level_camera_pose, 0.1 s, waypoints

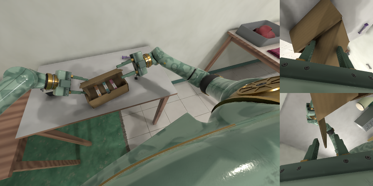R -87 342 343, -85 1 -52, 32 80 -50, 42. L -292 424 319, 60 71 37, 12 -54 83, 58. Base. Camera 537, 0 84 54, 100 0 0
R478585336415501448532580450042 L427606330560571537512446583058 B500500500

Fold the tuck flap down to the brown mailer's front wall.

R478585336415501448532581450041 L427607330559572537513446583058 B499499501
